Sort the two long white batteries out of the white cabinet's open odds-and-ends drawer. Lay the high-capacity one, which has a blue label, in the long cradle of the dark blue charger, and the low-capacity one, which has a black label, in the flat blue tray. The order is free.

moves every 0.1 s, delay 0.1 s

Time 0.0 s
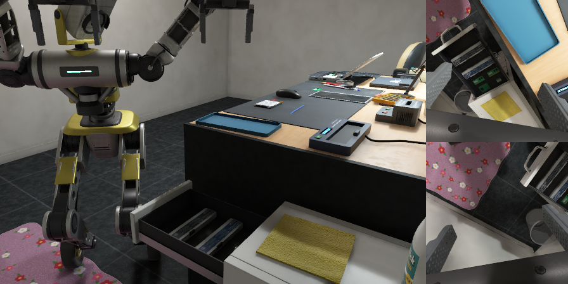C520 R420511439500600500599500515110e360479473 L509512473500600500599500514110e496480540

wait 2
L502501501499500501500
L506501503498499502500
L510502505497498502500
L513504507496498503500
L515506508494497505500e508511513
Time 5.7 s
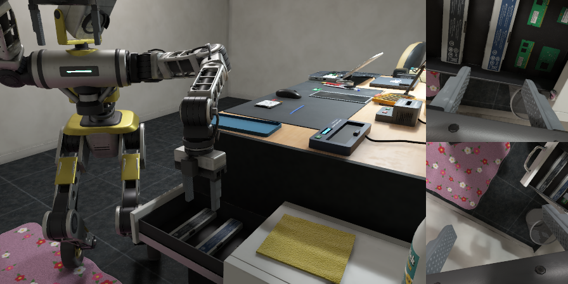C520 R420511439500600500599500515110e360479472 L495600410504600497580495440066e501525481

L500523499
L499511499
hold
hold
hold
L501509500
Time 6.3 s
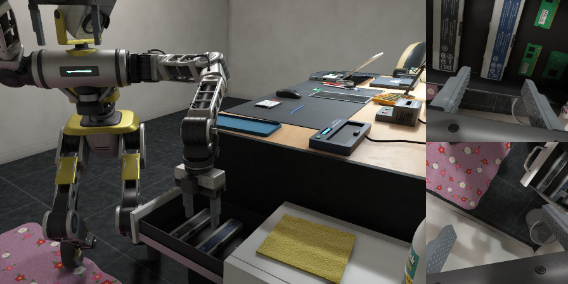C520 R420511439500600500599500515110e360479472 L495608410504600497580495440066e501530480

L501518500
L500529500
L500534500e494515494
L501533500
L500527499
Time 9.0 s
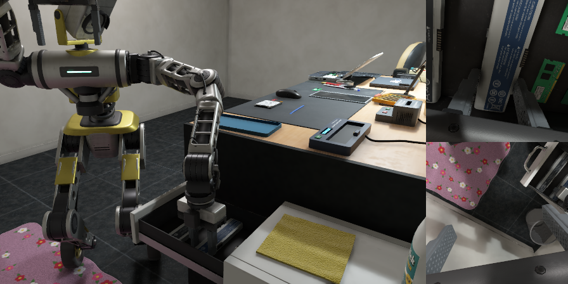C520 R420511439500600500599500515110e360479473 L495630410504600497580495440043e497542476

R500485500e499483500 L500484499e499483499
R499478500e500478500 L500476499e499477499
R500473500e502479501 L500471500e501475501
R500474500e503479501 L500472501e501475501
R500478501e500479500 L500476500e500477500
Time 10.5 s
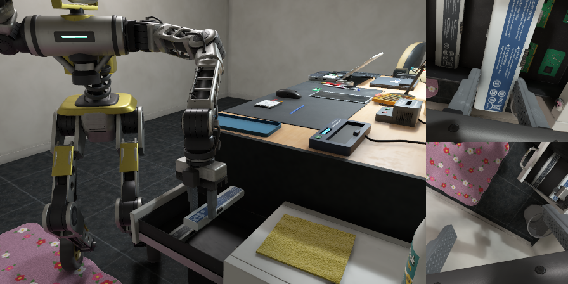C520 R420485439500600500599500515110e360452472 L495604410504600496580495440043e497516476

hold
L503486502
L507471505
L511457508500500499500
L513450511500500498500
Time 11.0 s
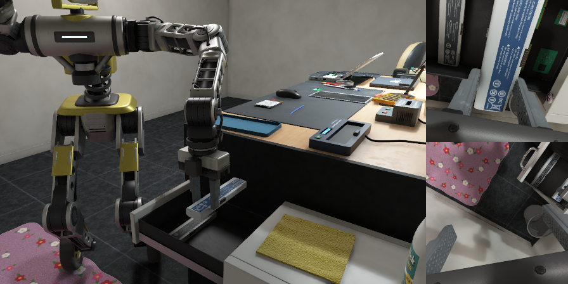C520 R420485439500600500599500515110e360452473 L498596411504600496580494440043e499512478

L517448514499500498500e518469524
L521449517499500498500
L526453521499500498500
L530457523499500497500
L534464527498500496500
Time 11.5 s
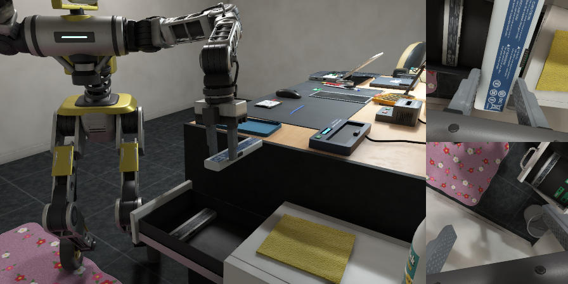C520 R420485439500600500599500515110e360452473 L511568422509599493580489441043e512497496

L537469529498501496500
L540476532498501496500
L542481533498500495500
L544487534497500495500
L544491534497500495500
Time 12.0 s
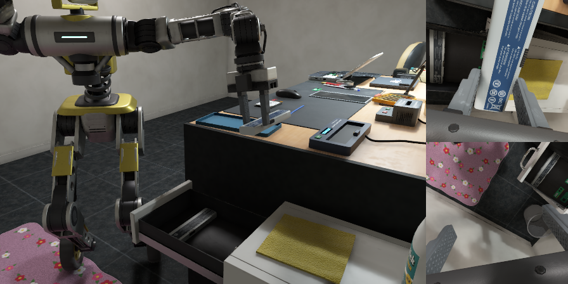C520 R420485439500600500599500515110e360452473 L532556439516598487578479441043e520499518

L542493534497500495500
L538494530498500495500
L530495523498500496500
L520497516
L510498508
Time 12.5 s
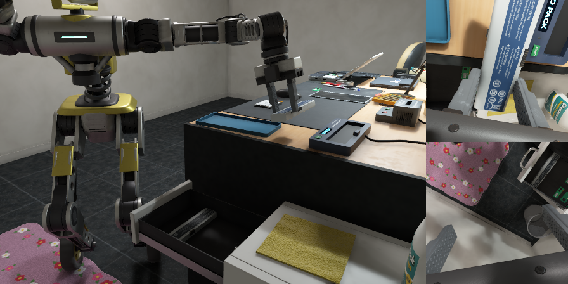C520 R420485439500600500599500515110e360452473 L550554453522596482576472442043e522506533

hold
hold
L499499500500500499500
hold
hold
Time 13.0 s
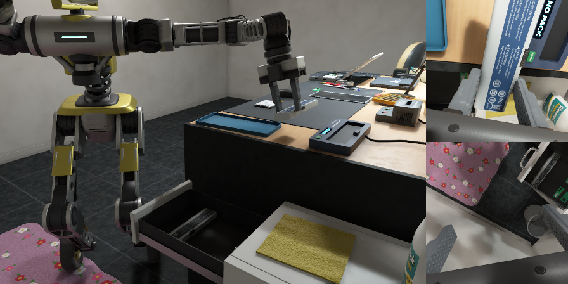C520 R420485439500600500599500515110e360452473 L551554453523596482576471442043e522507533

L511498498
L523498496
L534498493
R500500500 L542498492501499499500
L546497491
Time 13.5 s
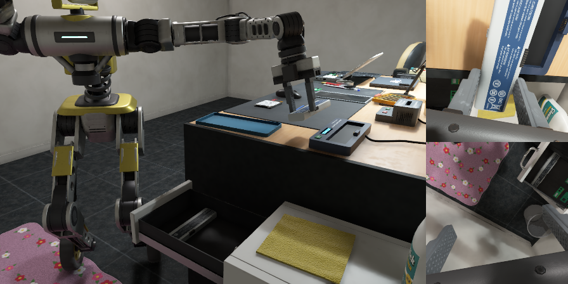C520 R420485439500600500599500515110e360452473 L562553451522596482576471442043e521505529

L546499491
L539503493501500498500
L530509495
L520515496
L511519498
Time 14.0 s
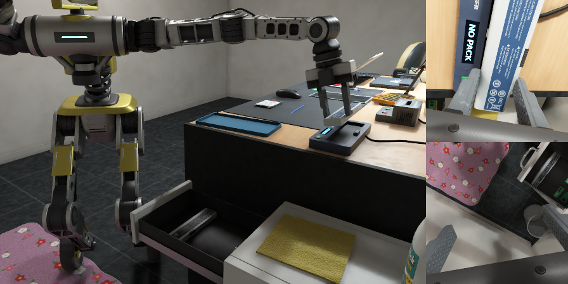C520 R420485439500600500599500515110e360452473 L583557447523596483576471442043e517504505

L505517499
L502513500
L500511500
L500510501
L500505501
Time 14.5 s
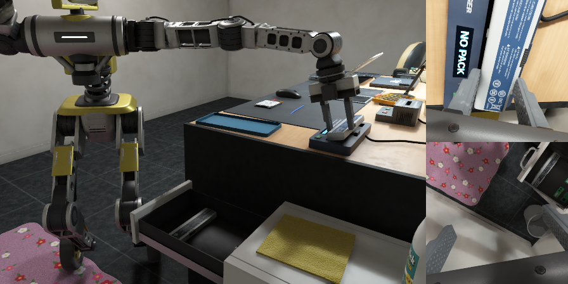C520 R420485439500600500599500515110e360452473 L584565447524596483576471442043e516507503

L500501500
hold
hold
L500499500500500500510
hold
hold
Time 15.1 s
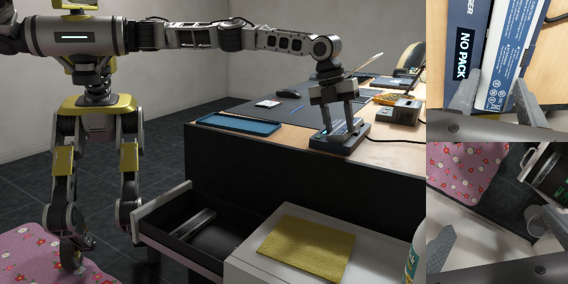C520 R420485439500600500599500515110e360452473 L584566447524596483576471442052e516508502

hold
hold
hold
L500488500
L498475500e501484503
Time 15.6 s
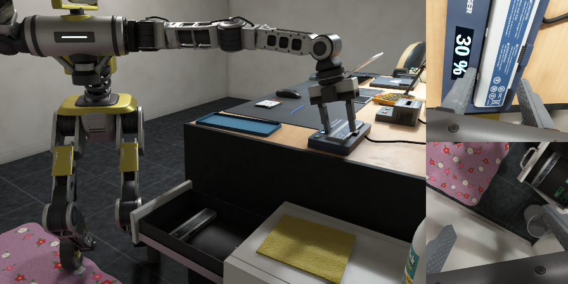C520 R420485439500600500599500515110e360452473 L584564447524596483576471442053e516507503

L483475498501500502500e505481515
L467484496502500504500e508485524
L456499494503500504500e507491527
L449512494504500505500
L446518493504500506500
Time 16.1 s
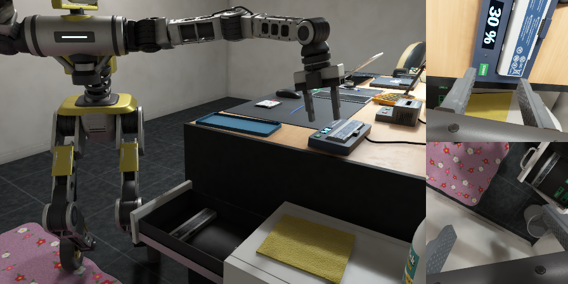C520 R420485439500600500599500515110e360452473 L566559445518598487578478441053e519501513

L446519493503499505500
L446520493503500505500
L447520493503500505500
L447520493503500505500
L447521493503500504500e498500492
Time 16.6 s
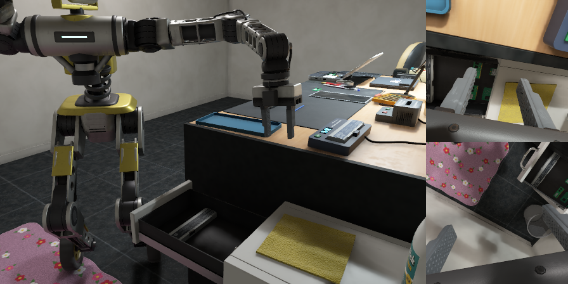C520 R420485439500600500599500515110e360452473 L540568441511599493579487441053e520502515

L447521493502500504500e497498488
L448522493502500504500e496499486
L448522493502500504500e495501483
L448522493502500503500e493501478
L449522493502500503500e492501478
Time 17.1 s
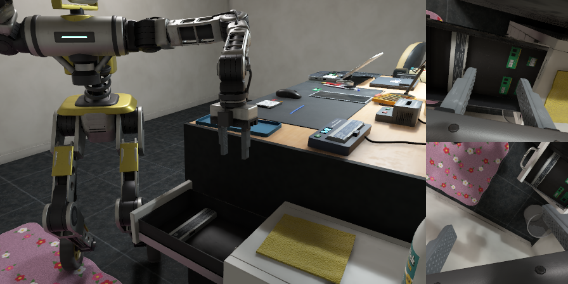C520 R420485439500600500599500515110e360453473 L509581437504600497580495440053e517502506

L450523493502500503500e490503475
L452527493501500503500e488505473
L457532494501500502500e487510473
L471538496e489518478
L485543497500500501500e491525486
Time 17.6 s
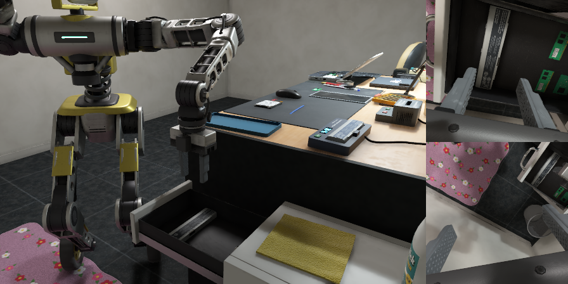C520 R420485439500600500599500515110e360453473 L487595434501600500580499440053e512505495

L495537499
L499526500
L500513500
hold
hold
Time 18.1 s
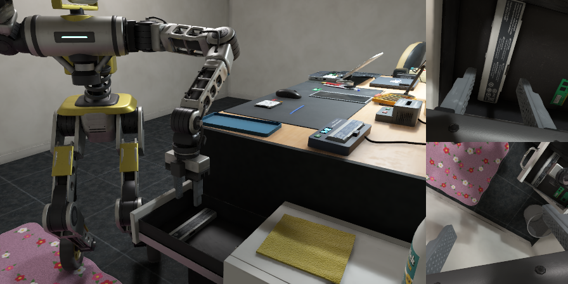C520 R420485439500600500599500515110e360453473 L485609434500600500580500441053e508514489

hold
hold
L501508500500500500513
L501518500
L501529500
L500534499
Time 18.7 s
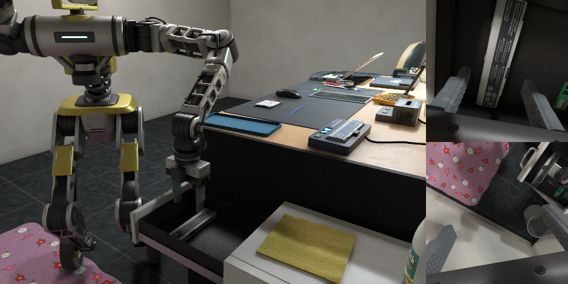C520 R420485439500600500599500515110e360453473 L485616434500600500580500441066e507518488

L500533500
L501528500
L501521500
L500514500e494507495
L500507500
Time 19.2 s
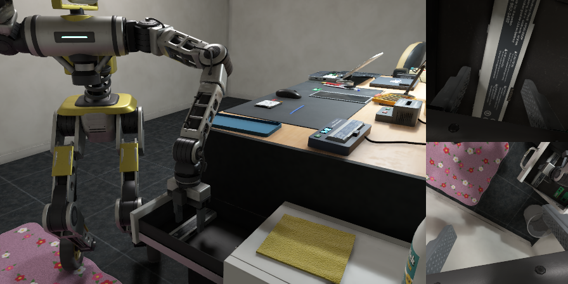C520 R420485439500600500599500515110e360452473 L485630434500600500580500441066e503526484

hold
hold
hold
L500500500500500500460
L500500500500500501460
L500500500500500501460
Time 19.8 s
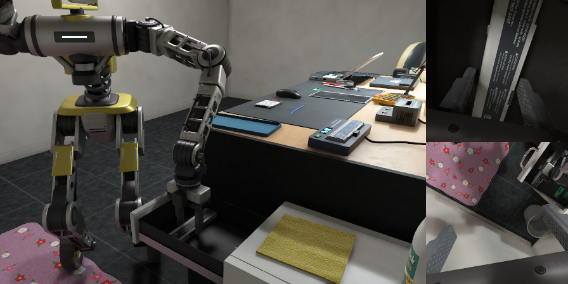C520 R420485439500600500599500515110e360452473 L485631434500600500580500440042e502526484

L500500500500500500490
L500493500500500500490
L500481500500500500490
L500466498
L500454499
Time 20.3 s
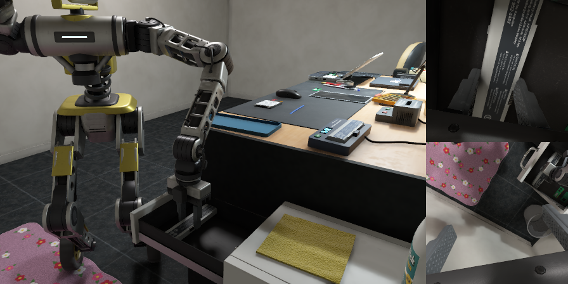C520 R420485439500600500599500515110e360452473 L485623434500600500580500440042e505522486

L501448502500502500500e515470514
L502447505500506500500e514470516
L503451509501511500500
L504457512500516500500
L504464515500518500500
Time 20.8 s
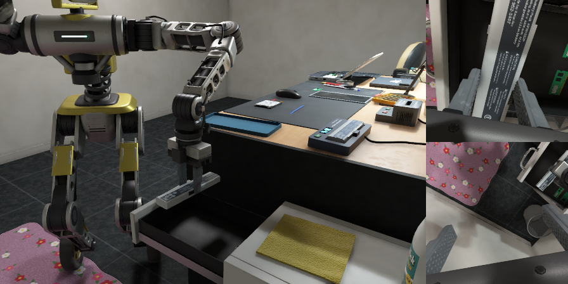C520 R420485439500600500599500515110e360452472 L487597437500600500570499429042e513509496

L505466515500518500500
L505467514501518500500
L504469513501518500500
L504472512500519500500
L504474511500519500500
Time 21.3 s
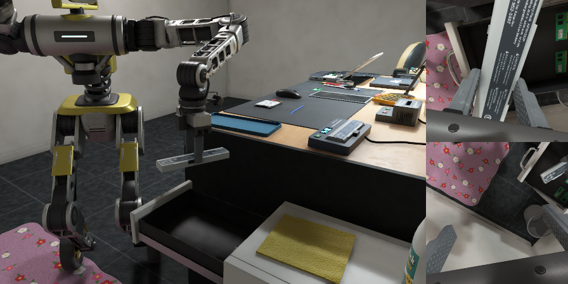C520 R420485439500600500599500515110e360452472 L489580445500600500542500409042e518504508

L504477511500518500500
L503479510500518500500e503493514
L503481509500518500500
L503482509500518500500
L502485509500518500500
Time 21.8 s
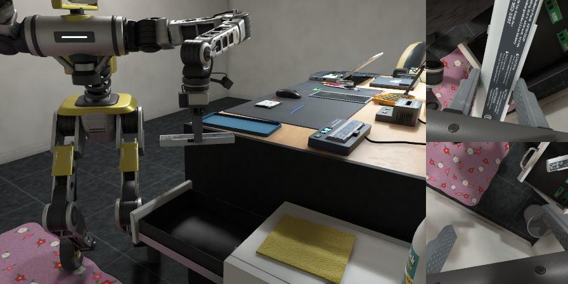C520 R420485439500600500599500515110e360452473 L491569450500600499509499400042e520502516

L502488508500518500500
L502489507500518500500
L503490506500518500500
L502490506500518500500
L502490506500518500500
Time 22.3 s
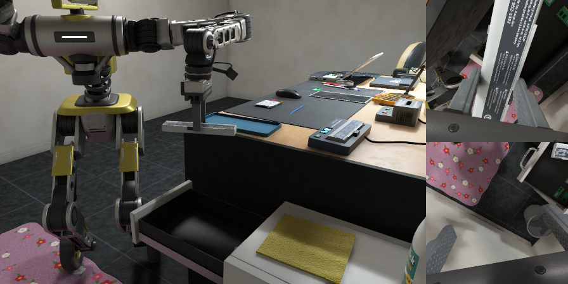C520 R420485439500600500599500515110e360452473 L492564454500600499474499403042e521503520

L502490507500518500500
L502491506500516500500
L501492505500513500500
L501494504500510500500
L501497502500506500500
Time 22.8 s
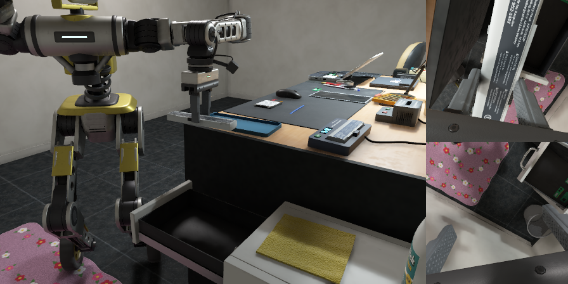C520 R420485439500600500599500515110e360452473 L493560457500600499450499413042e521503523

hold
L500499500
hold
hold
L506499509
L514499519
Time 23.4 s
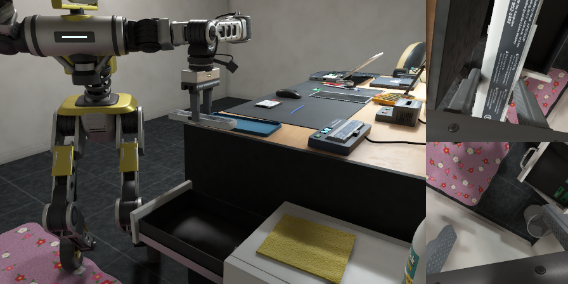C520 R420485439500600500599500515110e360452473 L493560457499600499447499415042e521504524

L522498529500500500500
L527498535
L530499539
L531499540e491525544
L531499540e488527541
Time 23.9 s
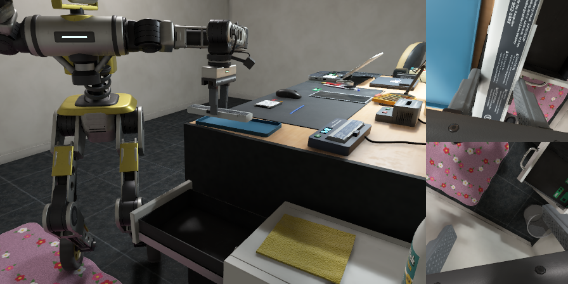C520 R420485439500600500599500515110e360452472 L509559477500600499447499415042e520515548

L529500539
L526509535
L521518528
L513522516
L505521506
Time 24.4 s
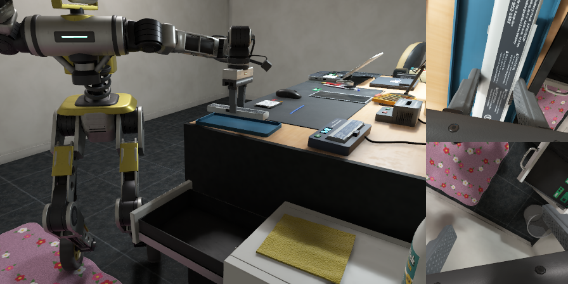C520 R420485439500600500599500515110e360452472 L521566493499600499447499415042e513523564

L501518501
L500513500
L499507500
hold
hold
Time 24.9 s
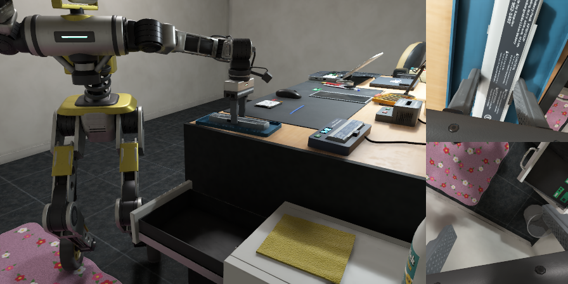C520 R420485439500600500599500515110e360452472 L521572493500600500447499415042e512523565

hold
L500501500500500500523
hold
hold
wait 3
L500488500e500503499
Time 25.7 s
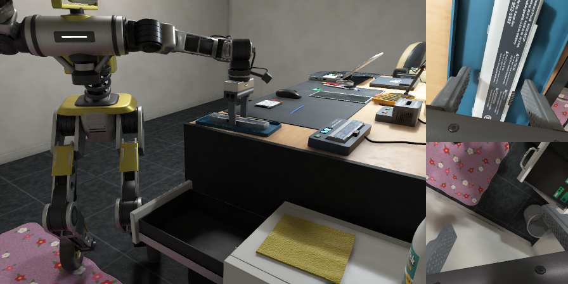C520 R420485439500600500599500515110e360452472 L521572493500600500447500415065e512523565

L500476500
L500464500e504491495
L500456500e506482494
L500455500e506481494
L500460499e506482492
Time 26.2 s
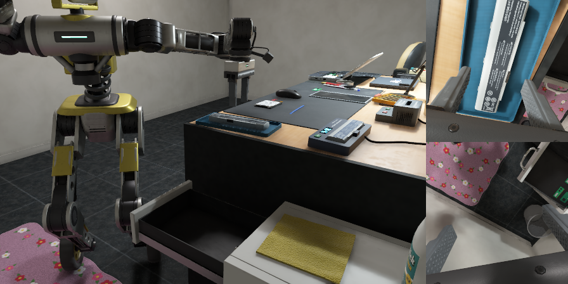C520 R420485439500600500599500515110e360452472 L521553493500600499447499415065e514518563

L500470500e504486495
L500480500e503490495
L500490500e501494498
L500497500
hold
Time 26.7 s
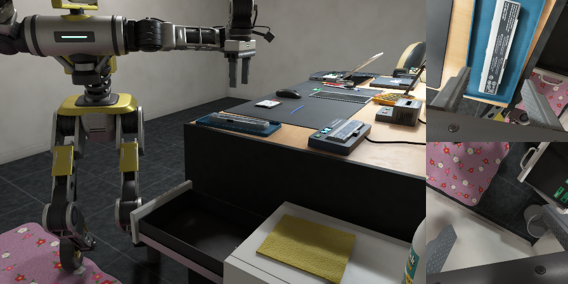C520 R420485439500600500599500515110e359452472 L521543493500600499447499415065e515513561

hold
hold
hold
hold
hold
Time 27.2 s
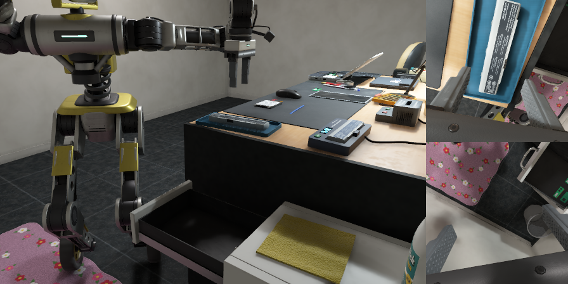C520 R420485439500600500599500515110e359452472 L521544493500600500447500415065e515513561

hold
hold
hold
hold
hold
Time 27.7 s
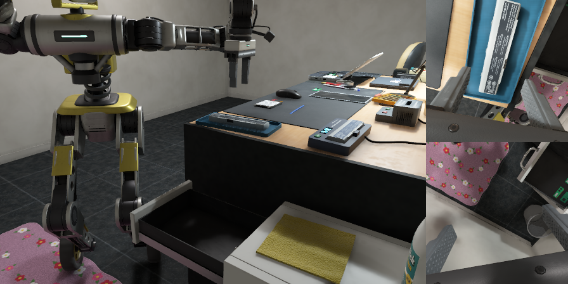C520 R420485439500600500599500515110e359452472 L521544493500600500447500415065e515513561

done
